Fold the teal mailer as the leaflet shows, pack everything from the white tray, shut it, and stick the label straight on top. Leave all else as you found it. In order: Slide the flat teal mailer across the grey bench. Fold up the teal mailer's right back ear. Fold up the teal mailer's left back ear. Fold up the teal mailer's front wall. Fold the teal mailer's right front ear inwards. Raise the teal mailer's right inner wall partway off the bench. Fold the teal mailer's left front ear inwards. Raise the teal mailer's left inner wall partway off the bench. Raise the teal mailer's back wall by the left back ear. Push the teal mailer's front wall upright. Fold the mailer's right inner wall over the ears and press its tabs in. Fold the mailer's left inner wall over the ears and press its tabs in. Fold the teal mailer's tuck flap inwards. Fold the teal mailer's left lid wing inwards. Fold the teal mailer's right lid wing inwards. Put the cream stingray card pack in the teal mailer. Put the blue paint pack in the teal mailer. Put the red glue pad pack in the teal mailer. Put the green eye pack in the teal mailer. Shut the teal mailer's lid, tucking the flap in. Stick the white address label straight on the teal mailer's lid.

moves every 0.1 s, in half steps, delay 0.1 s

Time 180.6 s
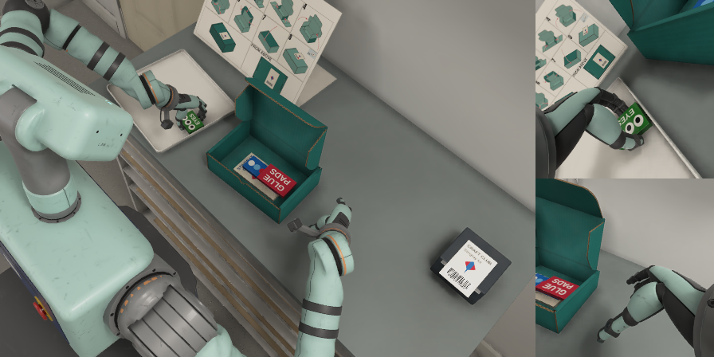C558 R541748379474585545571485568061t513490603i513589604m505537562e519743276 L461775463500600500420500440044t513490605i518434605m503433605e381689463

L497500500501498502500t500494500i500503500m501500500
Lt501489499i500506499m500501500
L497500500500500500500t501488499i500507499m500503500
Lt501488499i500509499m500505499
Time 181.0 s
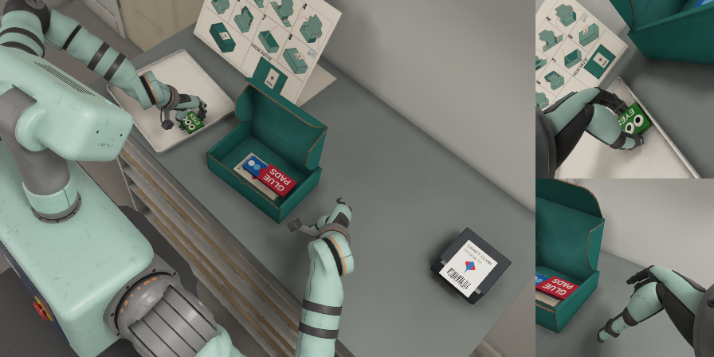C558 R541748379474585545571485568061t513490603i513589604m505537562e519743276 L461775463500600501420500440043t513489605i518434605m504433605e382689463

hold
hold
Li499508499
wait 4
L498478501e501478502
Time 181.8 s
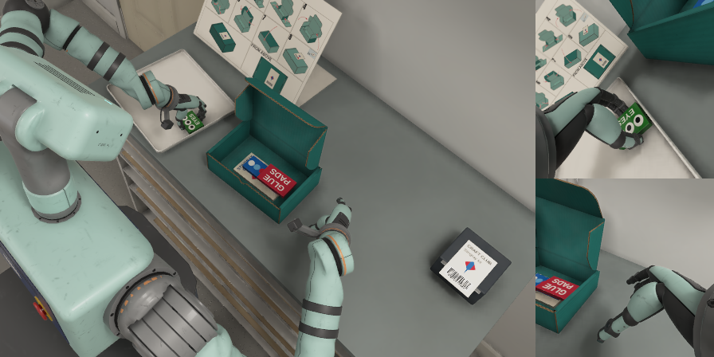C558 R541748379474585545571485568061t513490603i513589604m505537562e519743276 L461775463500600500420500440041t513489605i518435605m504434605e381689463

L497452500
L499426496
L501410492
L509416467
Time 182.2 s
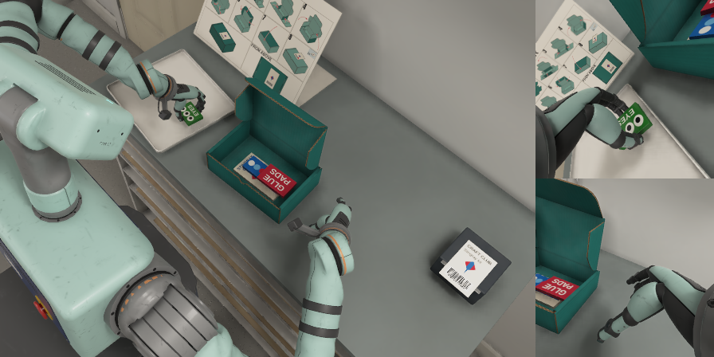C558 R541748379474585545571485568061t513490603i513589604m505537562e519743276 L461763463500600500420500440041t513489605i518435605m504434605e380682463

L515434438
L524462420
L532486409e567510509
L543498411498496501500e592514509
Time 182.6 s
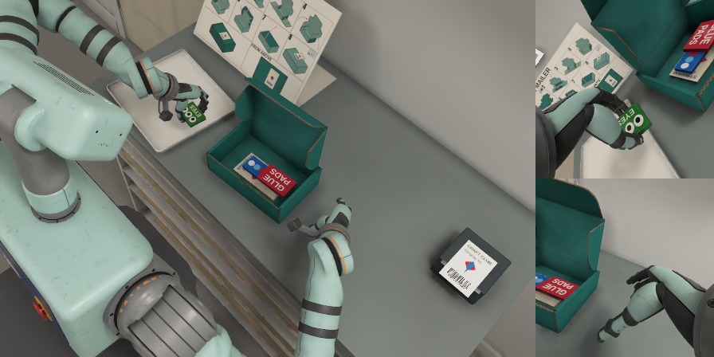C558 R540747379474585545571485568061t513490603i513589604m505537562e519743276 L465752448500600501420500440041t513489605i518435605m504434605e382677463

L554498416500490500500e606524504
L561498420500488500500e617524493
L569496427500488500500
L579498445500486500500
